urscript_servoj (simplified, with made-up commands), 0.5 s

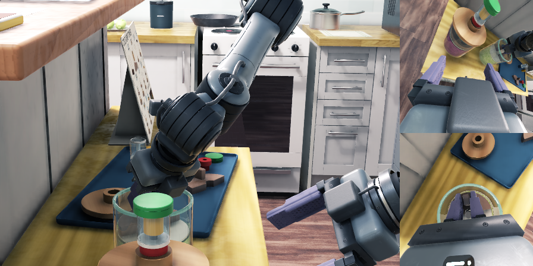R joints 33 -4 -85 62 12 -98 -64, 434 17 132, 39 -51 -76, -80 -60 -1, 21. L joints -59 40 -11 121 15 -4 52, 234 281 183, 79 -22 -57, 5 -91 41, 94. Torso joints 652. Base. Camera 320 908 516, 3 -96 -29, -100 -3 1
right: servoj([0.5674, -0.0702, -1.4783, 1.0906, 0.2104, -1.7075, -1.1088])
right: rq_move(199)
left: servoj([-1.0380, 0.7001, -0.2006, 2.1043, 0.2653, -0.0623, 0.8998])
left: rq_move(0)
set_torso([0.652])
set_base([0.000, 0.000, 0.0000])

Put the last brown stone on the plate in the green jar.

right: servoj([0.4540, 0.0715, -1.1506, 1.4382, -0.2803, -1.8378, -0.5773])
right: rq_move(174)
left: servoj([-1.0420, 0.7010, -0.1993, 2.1084, 0.2663, -0.0634, 0.8995])
set_torso([0.651])
